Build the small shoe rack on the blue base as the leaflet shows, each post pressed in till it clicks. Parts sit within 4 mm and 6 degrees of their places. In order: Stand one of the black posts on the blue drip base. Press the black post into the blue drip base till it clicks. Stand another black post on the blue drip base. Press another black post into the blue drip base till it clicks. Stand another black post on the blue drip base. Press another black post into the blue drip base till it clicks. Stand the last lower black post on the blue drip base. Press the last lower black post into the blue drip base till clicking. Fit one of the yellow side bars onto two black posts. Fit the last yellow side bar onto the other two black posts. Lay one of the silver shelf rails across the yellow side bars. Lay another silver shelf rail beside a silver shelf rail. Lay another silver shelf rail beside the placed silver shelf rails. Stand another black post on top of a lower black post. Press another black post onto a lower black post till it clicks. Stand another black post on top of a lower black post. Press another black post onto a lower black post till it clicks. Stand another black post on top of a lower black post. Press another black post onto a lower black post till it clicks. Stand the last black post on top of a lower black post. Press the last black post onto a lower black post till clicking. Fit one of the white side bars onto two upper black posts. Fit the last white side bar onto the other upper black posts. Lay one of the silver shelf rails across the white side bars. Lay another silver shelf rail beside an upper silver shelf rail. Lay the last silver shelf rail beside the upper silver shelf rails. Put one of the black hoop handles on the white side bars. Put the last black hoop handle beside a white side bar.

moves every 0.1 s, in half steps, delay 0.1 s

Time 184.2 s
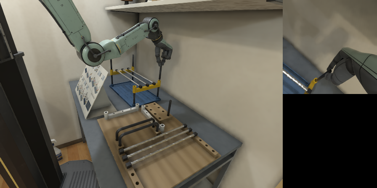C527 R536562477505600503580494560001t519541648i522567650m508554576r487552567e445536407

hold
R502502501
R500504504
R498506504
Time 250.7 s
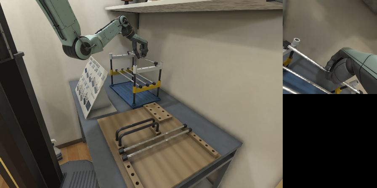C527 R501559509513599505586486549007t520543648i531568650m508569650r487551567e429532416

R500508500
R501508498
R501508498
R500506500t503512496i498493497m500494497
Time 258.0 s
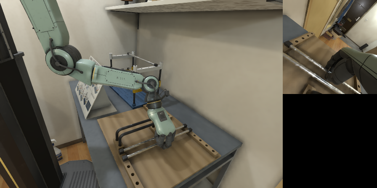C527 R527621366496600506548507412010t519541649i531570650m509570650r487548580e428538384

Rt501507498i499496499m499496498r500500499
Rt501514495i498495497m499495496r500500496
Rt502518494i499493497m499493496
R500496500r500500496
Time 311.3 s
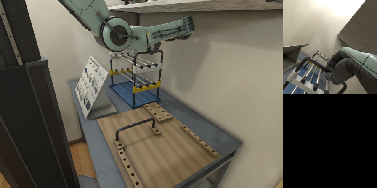C527 R515541463476588541453452574008t519542648i531569650m509569650r487552567e476512373

R500510500
R500512500
R499512497
R499510497t502513496i498494498m499495498
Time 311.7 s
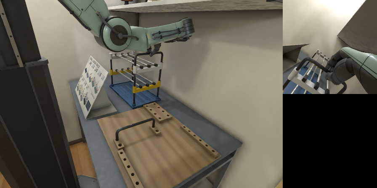C527 R515544463476588541453452574008t519542648i531569650m509569650r487552567e476512373

R500504500t501504499i499498499m500498499
Rt500499500i500501500m500501500
hold
Rt500499500i501501500m500501500
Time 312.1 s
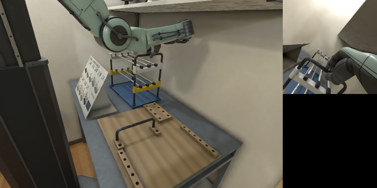C527 R515544463476588541453452574011t519541649i531570650m509570650r487552567e476512373

Ri500501500m500501500
Rt500498500i500503500m500503500
Rt500494500i500506500m500506500r500498503
Rt500495500r500497507
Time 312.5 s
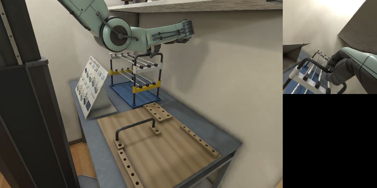C527 R515544463476588541453452574013t519540649i531572650m509572650r487552567e476512373

Rt500497500r500497508
Rr500498508
Rr500499506
Rm499500500
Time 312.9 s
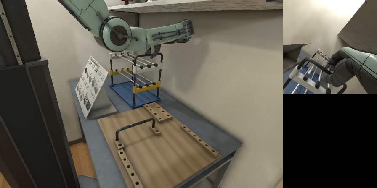C527 R515544463476588541453452574023t519535649i531577650m509577650r487548576e476512373

R501486498
R501474496i499500500
R495472489503502499500
R488480479507506500500
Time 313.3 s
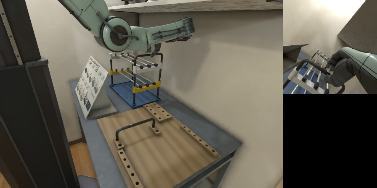C527 R515541463476588542453452574023t519535649i531577650m508577650r487548579e475513372

R481480458515512503500
R478480434520518502500t500501500i500499500m500499500
R482494413520518502500
R488510397519518504500
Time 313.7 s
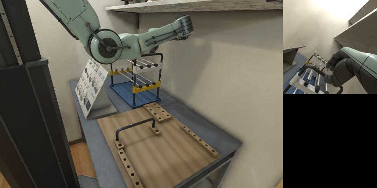C527 R512537455480583552460445573023t519535649i530577650m508577650r487548579e467522363

R493532398517514504500
R496548403514512505500
R497558408511508502500
R495564412506506502500
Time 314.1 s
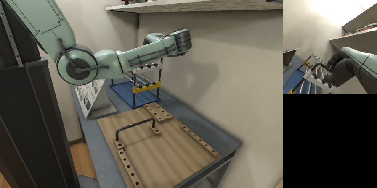C527 R510542433485575564469435569021t519536649i530576650m508576650r487548579e453532348

R495570416503504502500
R495574416502502501500
R495576419
R496576422496498502500
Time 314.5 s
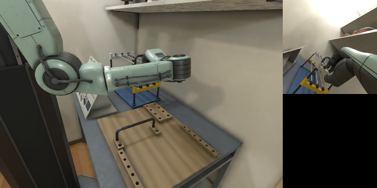C527 R509556415487572568472432568021t519536649i530576650m508576650r487548579e446535340

R493576425493496500500
R492576427491496499500
R491576426490494500500
R488576426487490501500
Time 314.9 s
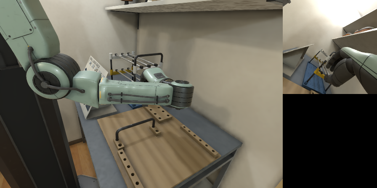C527 R508573398486574566471434569021t519536649i530576650m508576650r487548579e445535336

R487578428483488500500
R486576432480486501500
R484568445480484501500
R483560461481484499500
